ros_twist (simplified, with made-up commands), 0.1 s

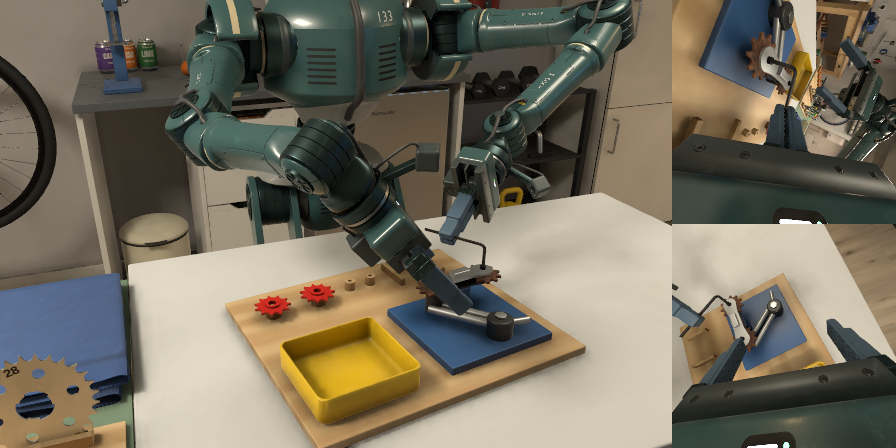R 646 -87 931, 9 66 -74, 99 -13 0, 110. L 508 3 910, 51 -71 -49, 28 -40 87, 3. Base. Camera 1187 -393 1271, -87 29 -41, 32 95 -1

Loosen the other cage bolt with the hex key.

right_twist: {linear: {x: 0.000, y: 0.000, z: 0.000}, angular: {x: 0.00, y: 0.00, z: 0.00}}
right_gripper: {position: 0.110}
left_twist: {linear: {x: 0.024, y: -0.028, z: 0.000}, angular: {x: 0.03, y: 0.03, z: 0.77}}
left_gripper: {position: 0.000}
cmd_vel: {linear: {x: 0.000, y: 0.000}, angular: {z: 0.00}}
